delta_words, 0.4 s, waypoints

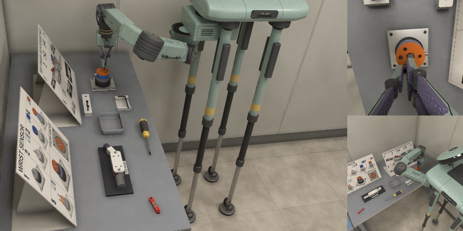R -209 956 1684, 0 100 0, -98 0 -19, 5. Base. Camera 1075, 7 59 81, 99 -11 0

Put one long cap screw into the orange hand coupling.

R down 10 close 5 B500500500
